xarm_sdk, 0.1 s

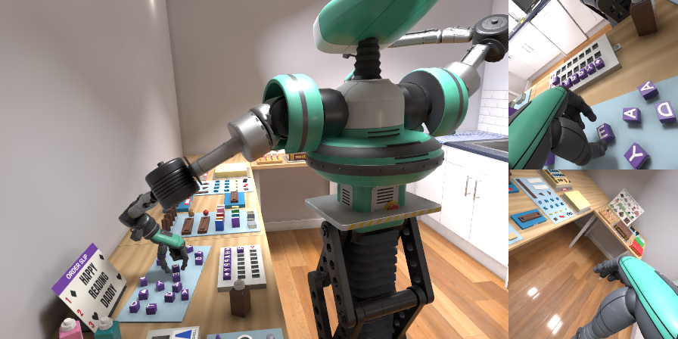R 413 -241 526, 0 0 -100, 100 0 0, 96, tips 15 -12 123, 21 106 124, 4 106 125, -13 107 122, -28 104 102. L 268 501 52, 0 0 -100, 7 100 0, 18, tips 15 -24 125, 15 -70 125, 6 -43 74, -10 -41 66, -22 -39 59. Base. Camera -696 509 606, 93 -28 -25, -30 -95 -5
right.set_servo_cartesian([413.5, -241.0, 526.1, -179.9, 0.0, 90.0])
right.set_gripper_position(850)
right.move_thumb(14.9, -12.0, 123.1)
right.move_index(21.1, 105.6, 124.2)
right.move_middle(3.9, 106.3, 125.3)
right.move_ring(-12.6, 106.7, 121.6)
right.move_little(-28.2, 104.3, 102.2)
left.set_servo_cartesian([268.4, 501.3, 52.2, -179.9, -0.1, 175.9])
left.set_gripper_position(160)
left.move_thumb(14.8, -23.6, 124.5)
left.move_index(14.8, -70.2, 125.1)
left.move_middle(6.3, -43.0, 73.6)
left.move_ring(-9.6, -40.5, 65.6)
left.move_little(-21.6, -39.1, 59.4)
base.move(0.0, 0.0, 0.0)

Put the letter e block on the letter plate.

right.set_servo_cartesian([413.2, -241.1, 526.0, -179.9, 0.0, 90.0])
left.set_servo_cartesian([268.5, 501.4, 48.9, -180.0, -0.1, 175.9])
left.set_gripper_position(156)
left.move_thumb(14.9, -23.4, 124.6)
left.move_index(14.6, -69.9, 125.0)
left.move_middle(6.2, -43.2, 73.3)
left.move_ring(-9.6, -40.6, 65.7)
left.move_little(-21.3, -39.2, 58.7)
base.move(-0.1, 0.0, 0.0)
